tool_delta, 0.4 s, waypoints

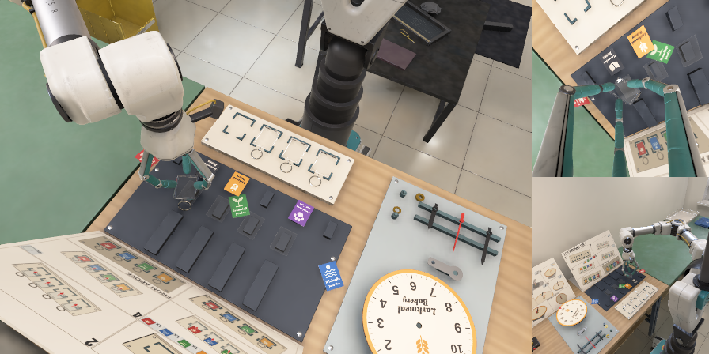R -128 602 338, 0 100 7, -2 7 -100, 32, tips 0 -19 198, 22 9 199, -22 9 199. Camera 644, 3 87 50, 100 -4 0

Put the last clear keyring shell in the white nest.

R500501482500500501485t500500500i491499498m509498498
